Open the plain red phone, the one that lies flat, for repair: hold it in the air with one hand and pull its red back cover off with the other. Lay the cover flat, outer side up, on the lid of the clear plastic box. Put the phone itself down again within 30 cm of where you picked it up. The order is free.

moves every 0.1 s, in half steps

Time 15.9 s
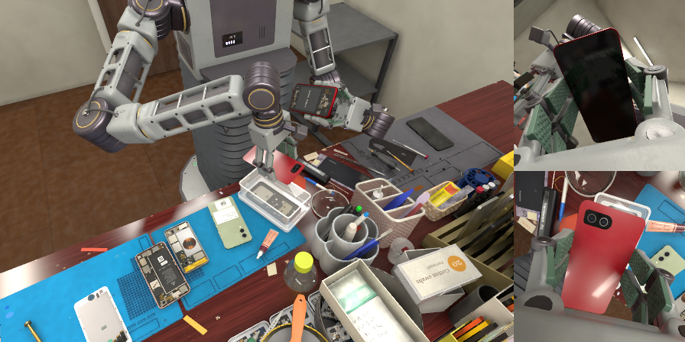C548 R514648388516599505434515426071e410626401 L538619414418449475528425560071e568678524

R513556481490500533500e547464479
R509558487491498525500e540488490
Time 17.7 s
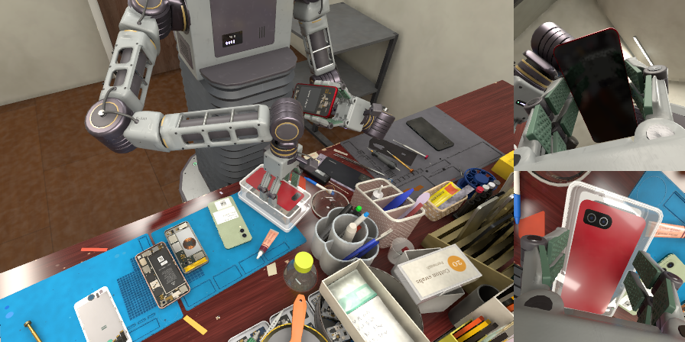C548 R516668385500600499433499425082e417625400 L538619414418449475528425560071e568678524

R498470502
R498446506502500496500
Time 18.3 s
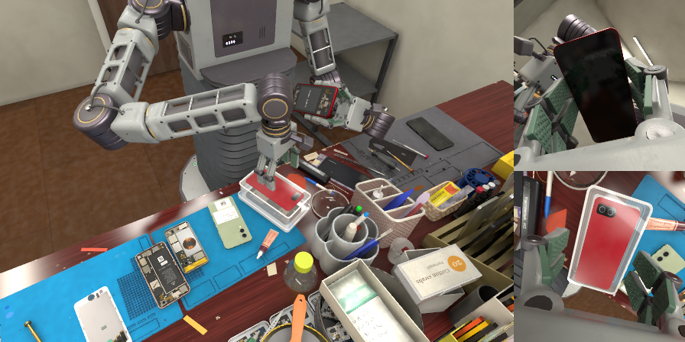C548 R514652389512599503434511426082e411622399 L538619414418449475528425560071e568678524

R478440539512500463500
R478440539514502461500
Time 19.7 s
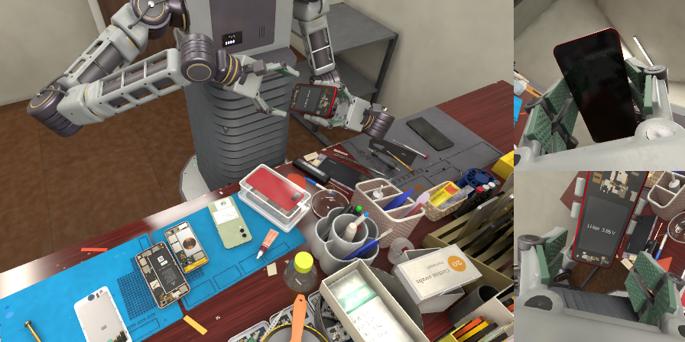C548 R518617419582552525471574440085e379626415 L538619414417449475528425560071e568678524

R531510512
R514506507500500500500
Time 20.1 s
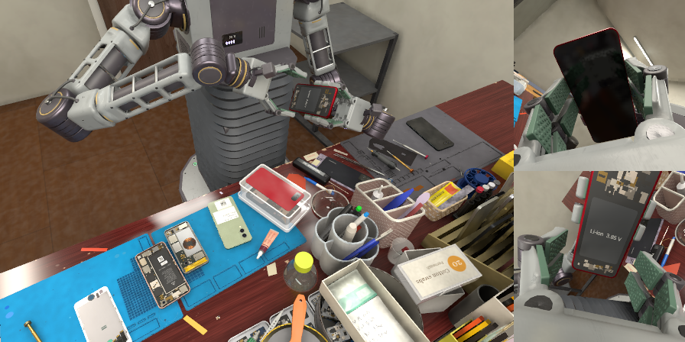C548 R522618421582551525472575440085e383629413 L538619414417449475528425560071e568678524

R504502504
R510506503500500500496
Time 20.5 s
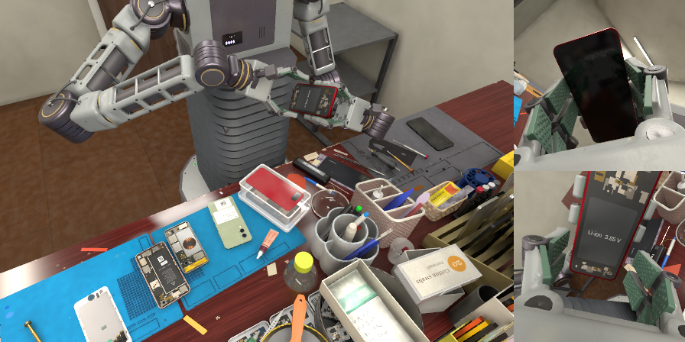C548 R524620421582551525472575440081e385630413 L538619414417449475528425560071e568678524

R519508509
R512506505
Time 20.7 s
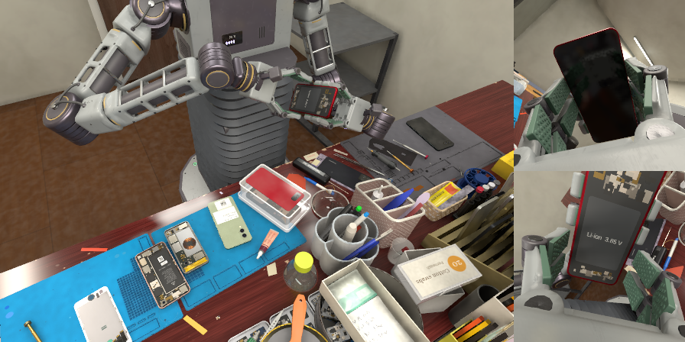C548 R526621421582551525472575440081e387631412 L538619414418449475528425560071e568678524

R506500504
hold
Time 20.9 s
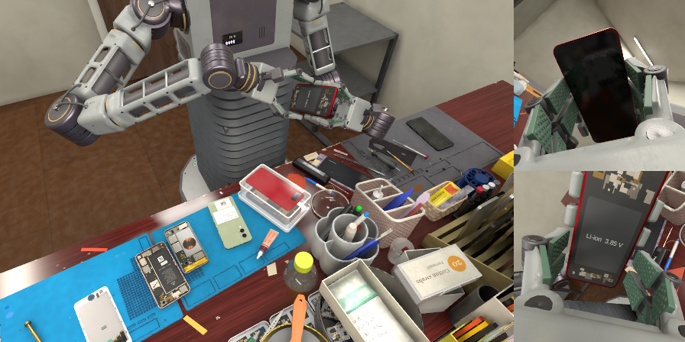C548 R527622422582551525472575440081e387631412 L538619414417449475528425560071e568678524

hold
R500498502498500500489
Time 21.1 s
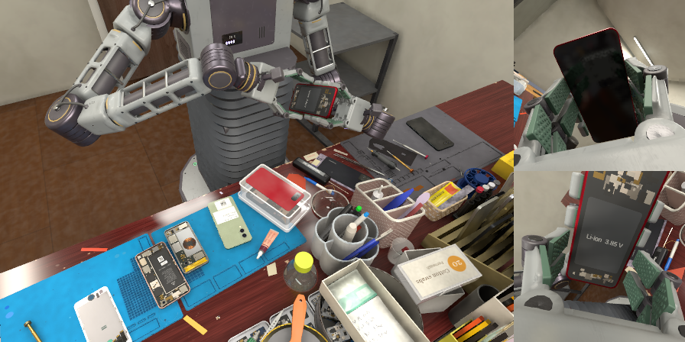C548 R527622421582551525472575440081e387631412 L538619414417449475528425560071e568678524

hold
hold
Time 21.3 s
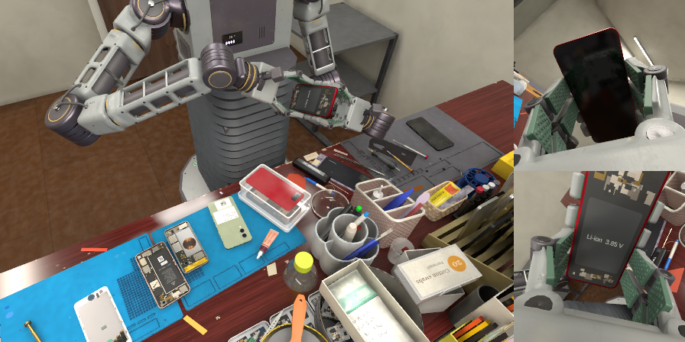C548 R527622421582551525472575439072e387631412 L538619414417449475528425560071e568678524

hold
R500498502500500500490
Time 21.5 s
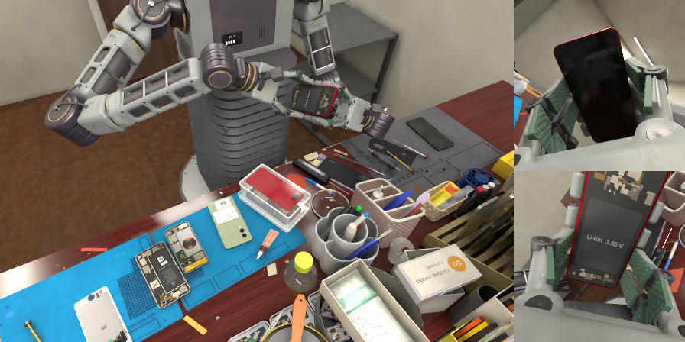C548 R527622421582551525472575439072e387631412 L538619414417449475528425560071e568678524

R500498502500500500490
R500498502500500500490
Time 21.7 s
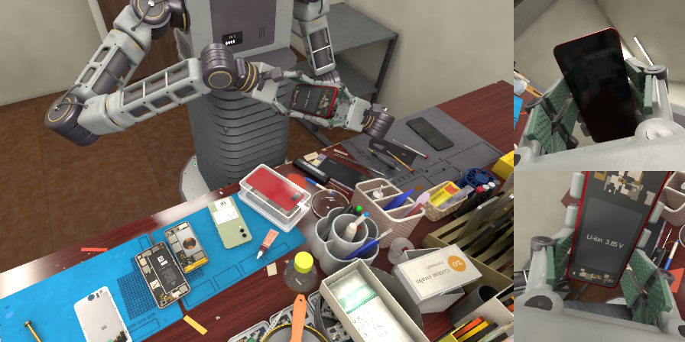C548 R527622421582551525473575439072e387631412 L538619414417450475528425560071e568678524

hold
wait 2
L498496502498500500514
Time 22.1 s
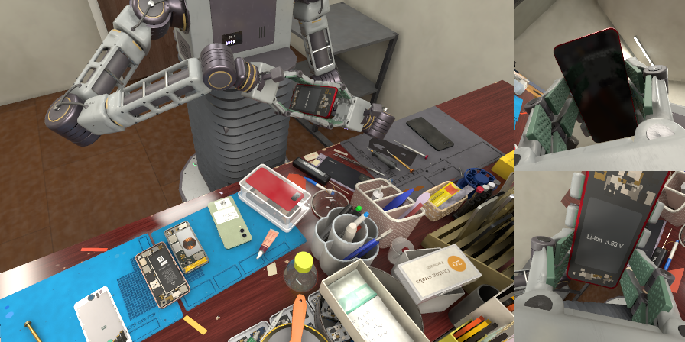C548 R527622421582551525473575439071e387631412 L538619414417450475528425560071e568678524

hold
hold
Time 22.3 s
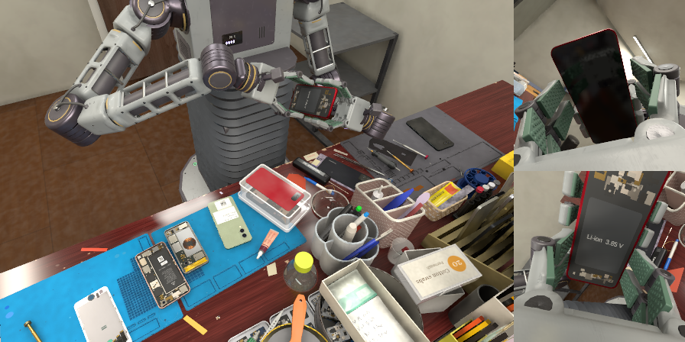C548 R527622421582551525472575440071e387631412 L538619414417449475528425561086e568678524

hold
R500496504
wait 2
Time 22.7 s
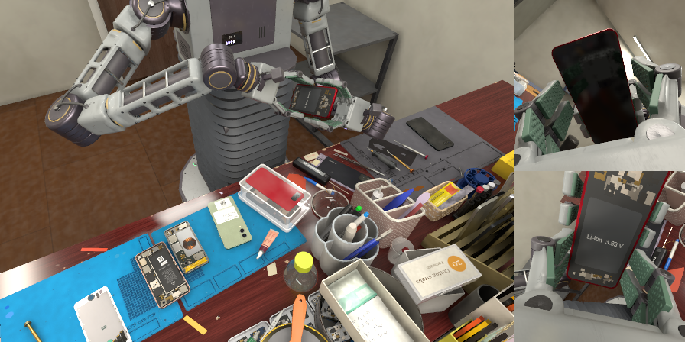C548 R527622422582551525472575440071e387631412 L538619414417449475528425561086e568678524

hold
R490490499 L508502506
R480486493500500500500 L516506507500500500505e498502502
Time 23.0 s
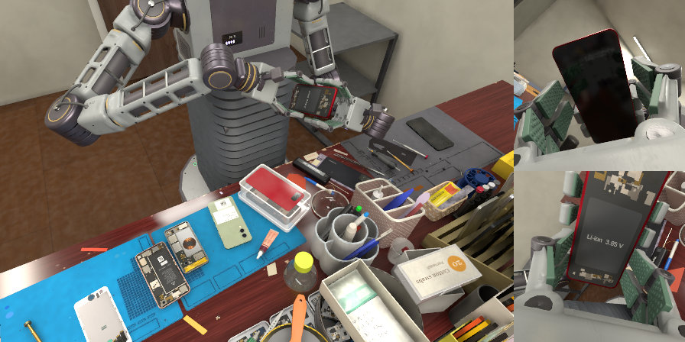C548 R527622422582551525472575440071e387631412 L538619414417449475528425561086e568678524

R467490478500502506500 L531508512
R458500460499504512500 L543508516500500500513
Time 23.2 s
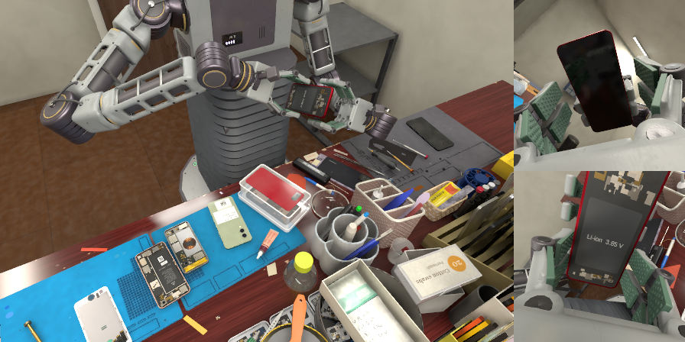C548 R524620420582551525472575440071e384629413 L540620415417449475528425560090e568678525

R457520436499508522500 L557504519
R460538420498510528500 L563500523500500502511
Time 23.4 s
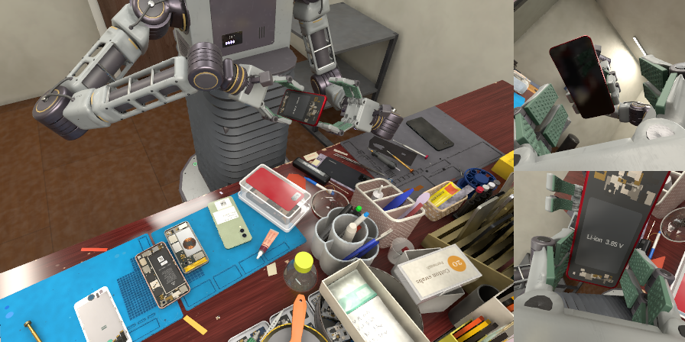C548 R519622413579558522464572440071e381626413 L547621417417449475528425560100e571677526

R463550410498512534500 L565498523
R463554408498514534500 L561498521500500500506
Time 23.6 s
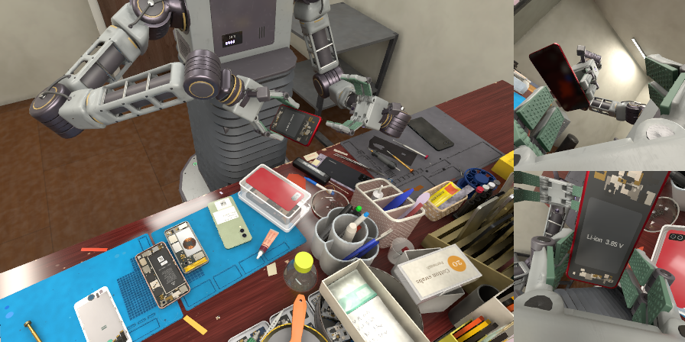C548 R515628403572567519454567442071e381625413 L554622419418449475528425560109e573677528

R463554408498514534500 L547496516
R461554408496514536500 L531496512
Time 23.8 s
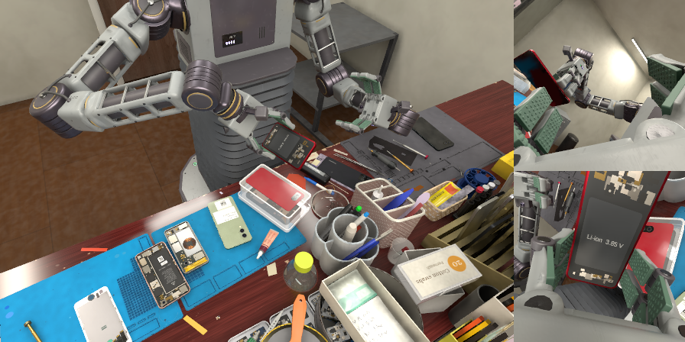C548 R511634393564575516443560444071e382623411 L559622421418449474528425560112e576676529

R461552408496514536500 L514496507
R461552408496514536500
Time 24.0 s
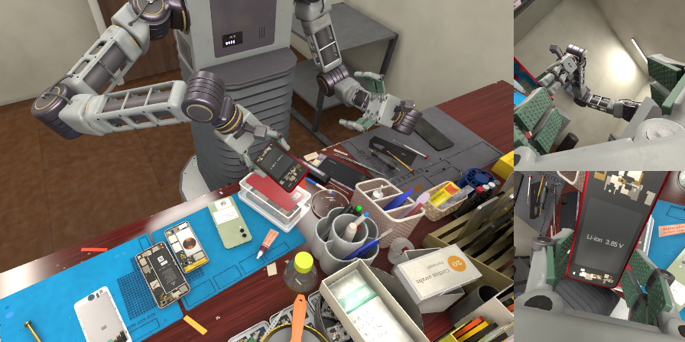C548 R507638386557581513435554446071e385623409 L561622421418449474528425560112e576675529

R463554408496512534500
R463554408496512534500
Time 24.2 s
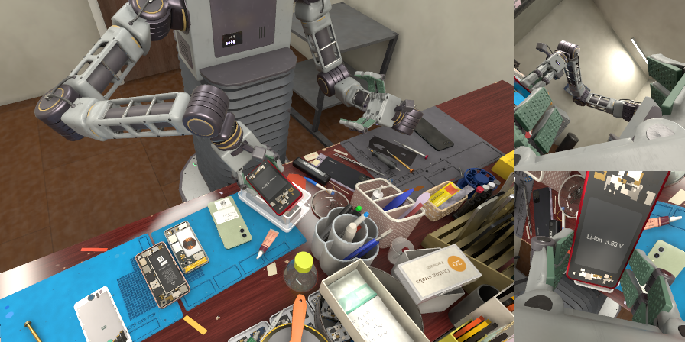C548 R502646374544589510425543450071e388622407 L561622421418449474528425560112e576675529

R463554406496514536500
R463552408496514536500
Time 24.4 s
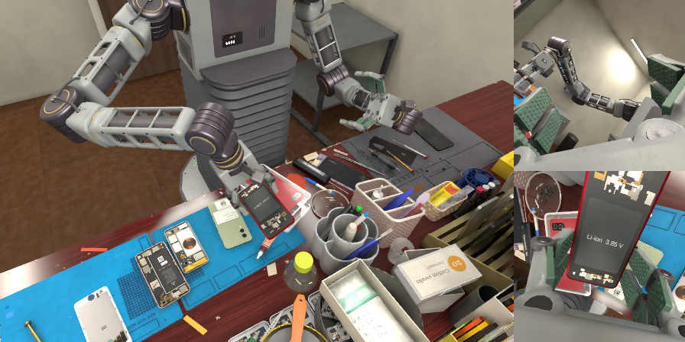C548 R498652364533594508418532453071e393622405 L561622421418449474528425560112e576675529

R463552408496514534500
R463552410496512534500
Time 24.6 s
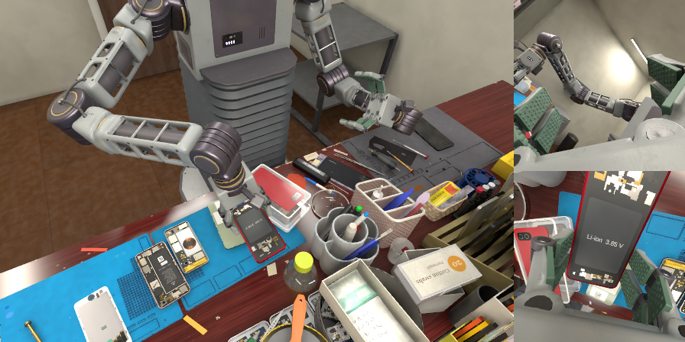C548 R495656356524597506413524456071e398621403 L561622421418449475528425560112e576675529

R465552414496512532500
R470554424496510530500
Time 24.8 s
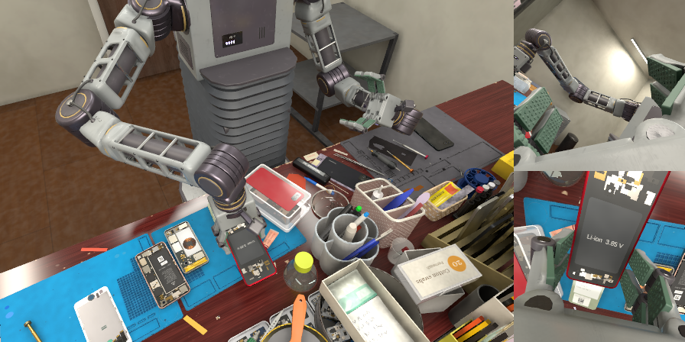C548 R491662347512599505409513460071e404621401 L561622421418449475528425560112e576675529

R477562447495508520500
R489566473497504512500
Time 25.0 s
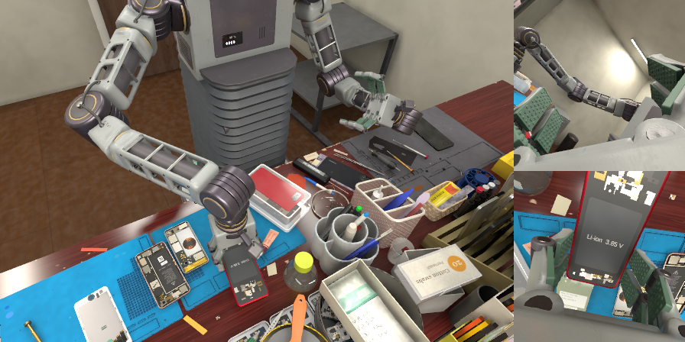C548 R488670338501600504407503464071e409621399 L561622421418449475528425560112e576675529

R495562490
R500550498
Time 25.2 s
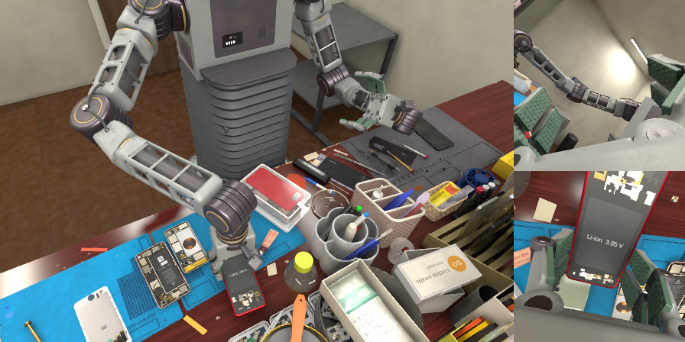C548 R487677336499600504407500464071e411623400 L561622421418449475528425560112e576675529

R502534502
R500520502
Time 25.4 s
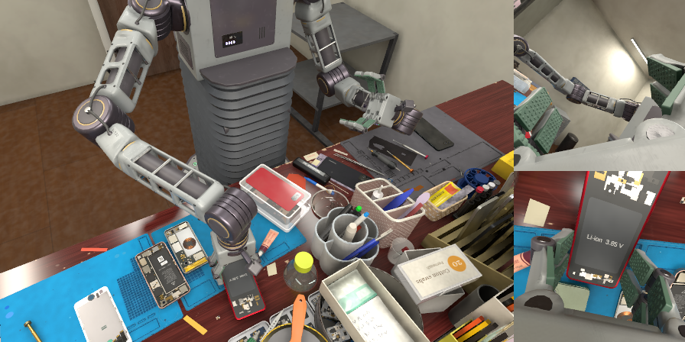C548 R487681336499600504407500464071e411624400 L561622421418449475528425560112e576675529

R500512502
R500506502
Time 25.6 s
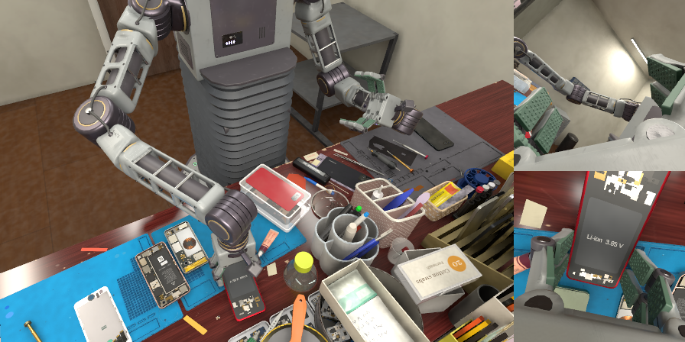C548 R487683336499600503407500464071e411624400 L561621421418449475528425560112e576675529

hold
hold
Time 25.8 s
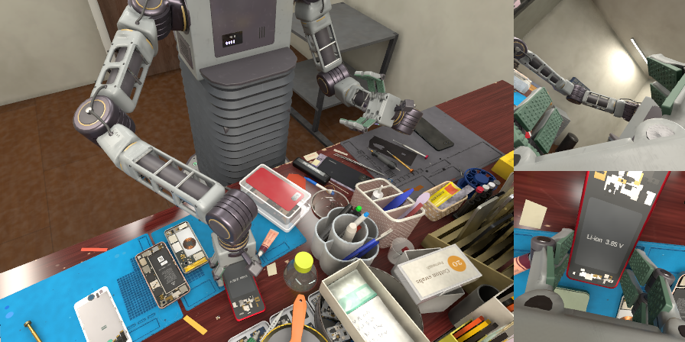C548 R487683336499600502407500464071e411625400 L561621421418449475528425560112e576675529

hold
hold
R498504504500500500510
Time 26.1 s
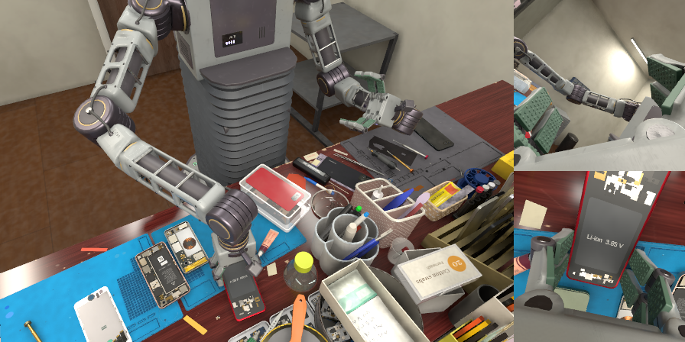C548 R487683336499600502406499465071e411625400 L561622421418449475528425560112e576675529

hold
hold
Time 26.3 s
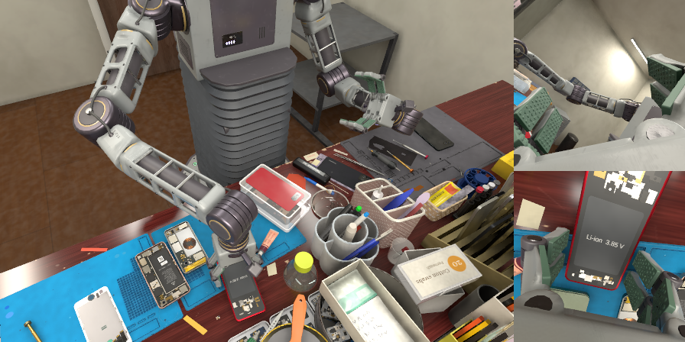C548 R487684336498600502406499465082e411625400 L561622421418449475528425560112e576675529

R500496502
R500490502
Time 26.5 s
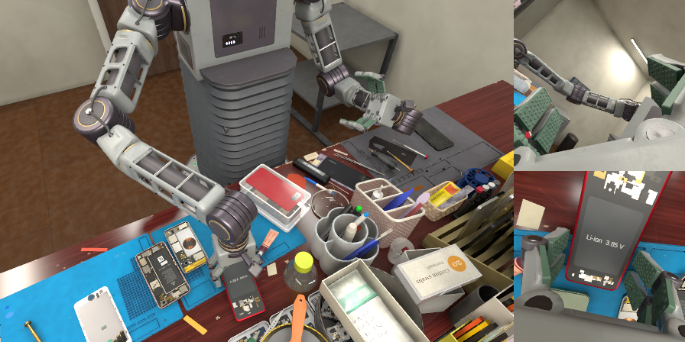C548 R487684336499600503406500465082e411625400 L561622421418449475528425560112e576675529

R500482502
R500466502
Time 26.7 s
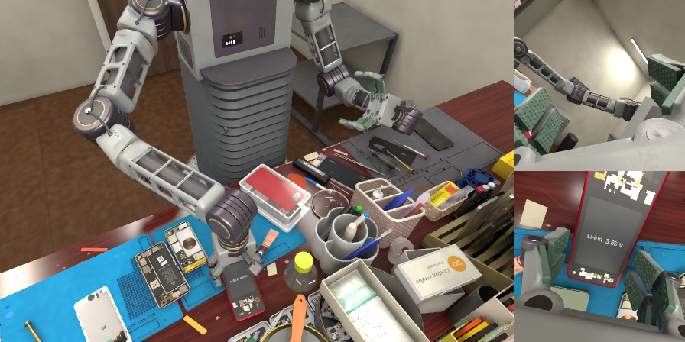C548 R487682336499600503406500465082e411624400 L561622421418449475528425560112e576675529

R498450504498500498500
R497432512492500496508
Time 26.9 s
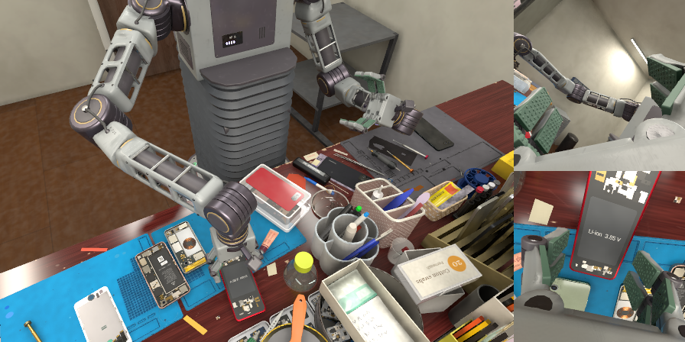C548 R487677337499600501406500465082e410623400 L561622421418449475528425560112e576675529

R493420520484500493500
R489414527477500491518
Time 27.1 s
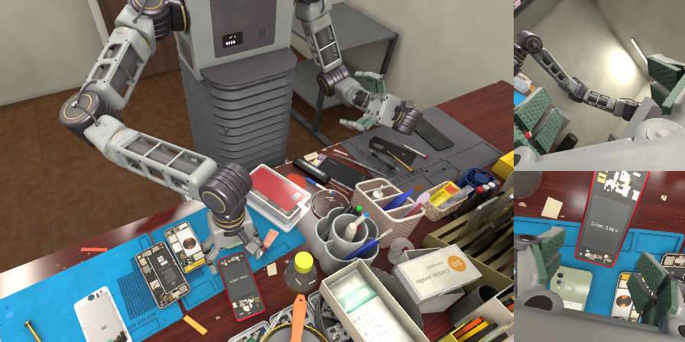C548 R487670338501600496406500465089e405621400 L561622421418449475528425560112e576675529

R486414531473500489500
R486416533471500488510
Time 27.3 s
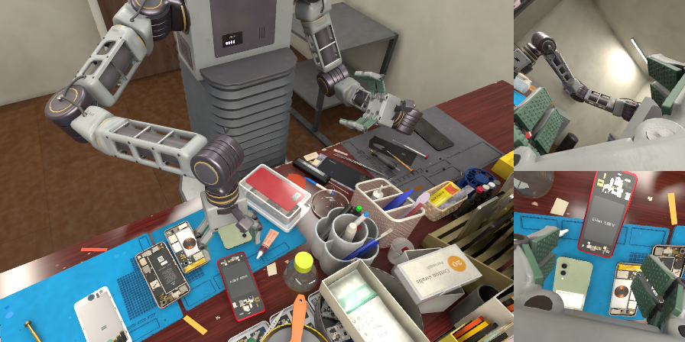C548 R485659342506598484407500465101e397619402 L561622421418449475528425560112e576675529

R488420533471500488500
R490432529477500489506
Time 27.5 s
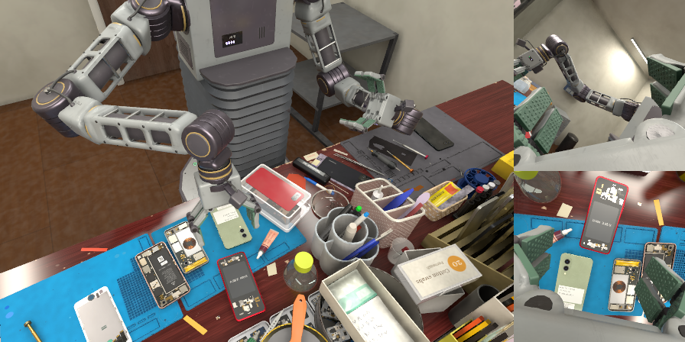C548 R484651345511596473407501464110e390616405 L561621421418449475528425560112e576675529

R493452520484500493500
R497472510492500496500
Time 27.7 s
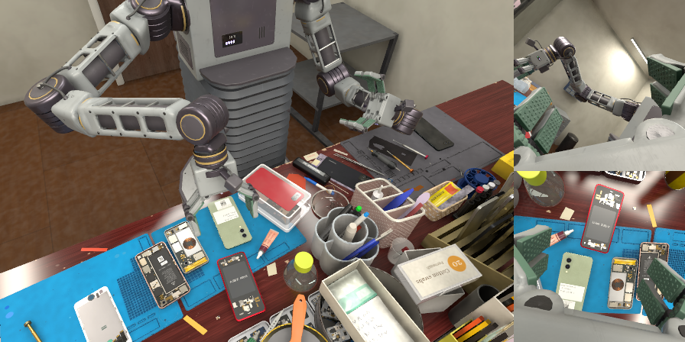C548 R483647347513594468407501465112e386615406 L561621421418449475528425560112e576675529

R500486506
R500494502500500500500
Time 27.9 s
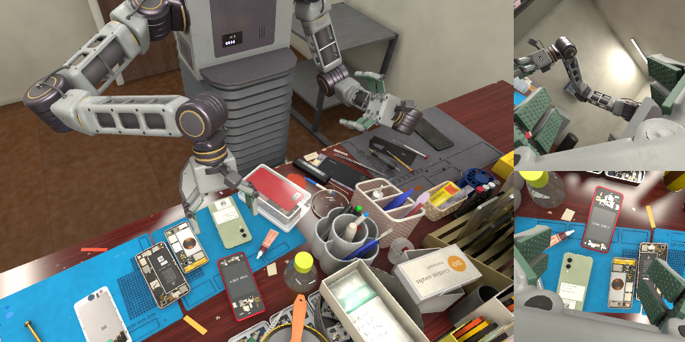C548 R483646347513594468407501465112e386614406 L561622421418449475528425560112e576675529

hold
hold
R498498504
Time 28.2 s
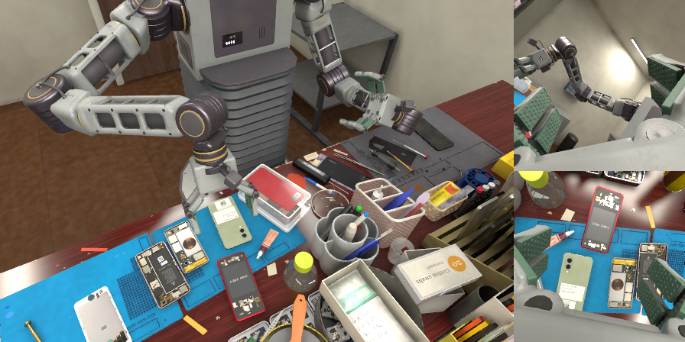C548 R483646347513594468407501465112e386614406 L561622421418449475528425560112e576675529

hold
hold
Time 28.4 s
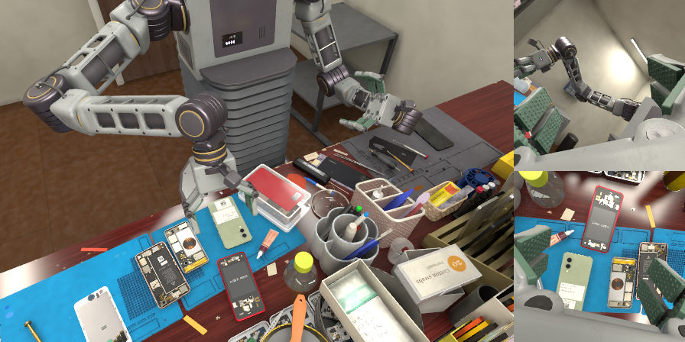C548 R483646347513594468407501465112e386614406 L561622421418449475528425560112e576675529

hold
hold
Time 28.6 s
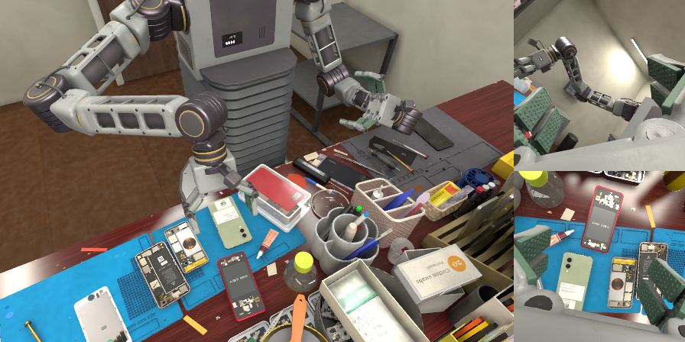C548 R483646347513594468407501465112e386614406 L561622421418449475528425560112e576675529

hold
hold
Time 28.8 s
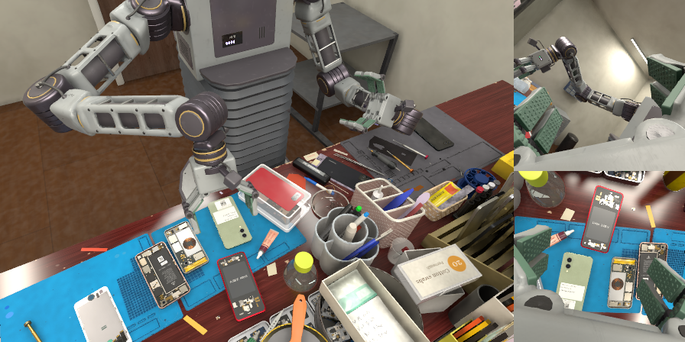C548 R483646347513594468407501465112e386614406 L561622421418449475528425560112e576675529

hold
hold
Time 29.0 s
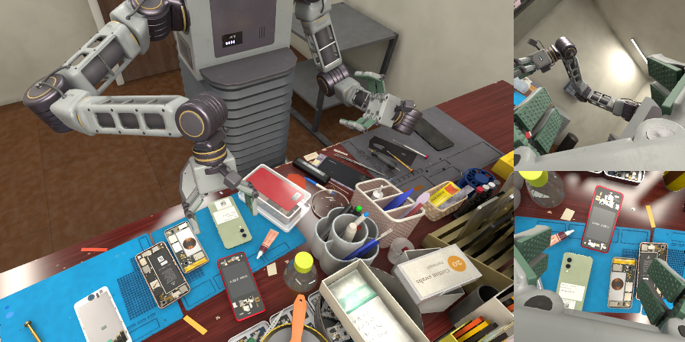C548 R483646347513594468407501465112e386614406 L561622421418449475528425560112e576675529

done
